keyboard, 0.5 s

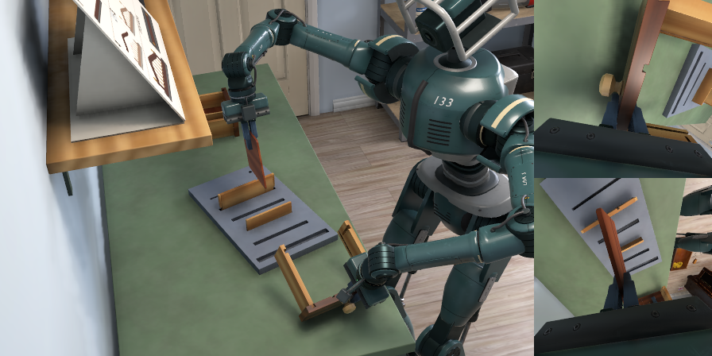R -100 1031 1589, 11 97 -22, 96 -4 29, 4. L 126 1238 1245, -25 86 44, -39 -51 77, 16. Base. Camera 1281, -4 58 81, 100 6 0

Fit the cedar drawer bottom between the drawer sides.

R> d45 r11 s79 k15 q47 j11 x4 L> d2 r4 s4 i7 q3 j3 x16
